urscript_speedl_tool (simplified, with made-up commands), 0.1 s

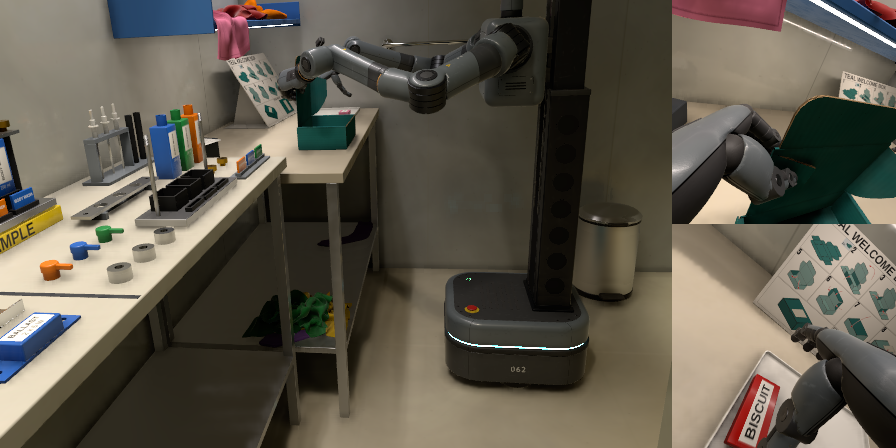R -43 295 2347, 0 100 -2, -99 0 14, 96, tips 17 -36 108, 32 130 107, 6 131 107, -20 131 104. L -133 201 1850, 15 57 81, 98 2 -19, 1, tips 16 -33 123, 24 -50 124, 6 -50 123, -13 -51 120. Base. Camera 1187, -2 33 94, 100 5 0

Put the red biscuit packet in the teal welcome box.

right: speedl(in_tool([0.000, -0.005, 0.070, 0.00, 0.00, -0.16]), a=5)
right: rq_move(0)
right: set_thumb([0.005, 0.028, 0.012])
right: set_index([-0.005, -0.043, 0.029])
right: set_middle([0.000, -0.035, 0.027])
right: set_ring([0.005, -0.042, 0.031])
left: speedl(in_tool([0.000, 0.000, 0.000, 0.00, 0.00, 0.00]), a=5)
left: rq_move(255)
left: set_thumb([0.000, 0.000, 0.000])
left: set_index([0.000, 0.000, 0.000])
left: set_middle([0.000, 0.000, 0.000])
left: set_ring([0.000, 0.000, 0.000])
set_base([0.000, 0.000, 0.00])
